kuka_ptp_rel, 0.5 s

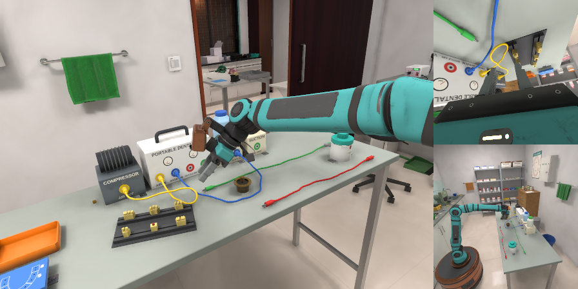R joints -24 10 93 41 60 -74, 718 424 108, 9 65 -75, -99 14 0, 38. Camera 37 513 496, 90 -19 -39, -24 -97 -8

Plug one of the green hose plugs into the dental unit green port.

PTP_REL {A1 6.68, A2 8.39, A3 -8.02, A4 3.69, A5 15.58, A6 -19.16}
